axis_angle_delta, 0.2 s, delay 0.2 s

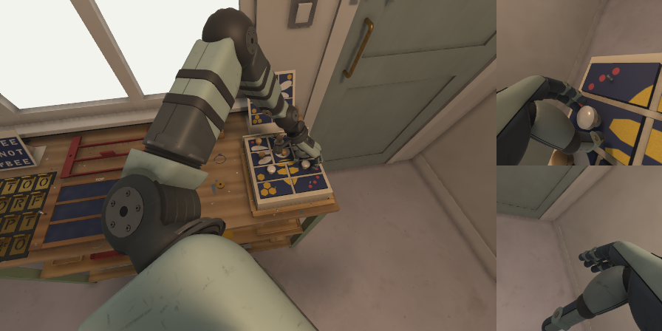R 429 -356 359, 0 0 -100, 100 0 0, 81, tips 13 -10 103, 18 89 104, 3 90 105, -11 90 102. L 507 197 102, -1 -1 -100, -46 89 0, 40, tips 13 -13 105, 20 -66 106, 5 -65 105, -8 -34 55. Base. Head 47 58. Camera 101 51 715, 36 38 -85, 73 -69 0

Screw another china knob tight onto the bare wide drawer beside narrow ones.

right position: 0.0 0.0 0.0; rotation: 0.21 -0.98 -0.01 0.1
left position: 0.1 0.0 0.2; rotation: 0.01 0.00 1.00 48.9; thumb: 0.0 0.0 0.0; index: 0.0 0.0 0.0; middle: 0.0 0.0 0.0; ring: 0.0 0.0 -0.1
base: 0.0 0.0 0.0
head: -0.1 0.0
